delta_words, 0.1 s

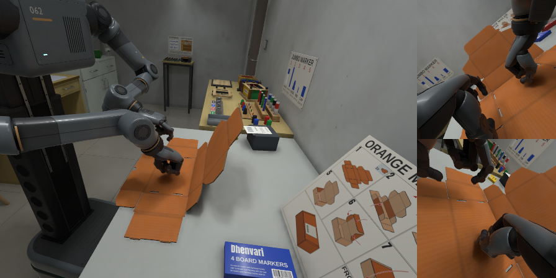R -106 436 533, -6 100 -8, 80 9 59, 0, tips 38 62 104, 25 43 64, 6 40 64, -13 38 60. L -150 380 676, 31 95 -2, -95 31 5, 33, tips 17 -13 110, 27 -80 112, 6 -44 75, -13 -40 67. Base. Camera 1249, 4 47 88, 100 -8 0

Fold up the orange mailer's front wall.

R right 4 near 4 tipaway 1 ccw 9t500503498i500500500m500500501r500499500 L left 34 down 14 near 38 cw 1 tipright 6 close 1t500500500i500500500m500501500r500500500 B500500500
